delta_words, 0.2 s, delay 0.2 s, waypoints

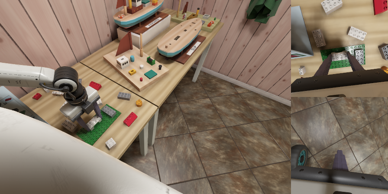R 384 973 -250, 32 94 6, 85 -26 -45, 0. L -231 541 286, 0 100 0, 55 0 83, 63. Base. Head 25 52. Camera 1306, 0 79 62, 100 0 0

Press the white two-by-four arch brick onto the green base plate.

R right 0 tipaway 0 L left 1 down 3 near 1 tipaway 0 open 10 B500500500 E498499
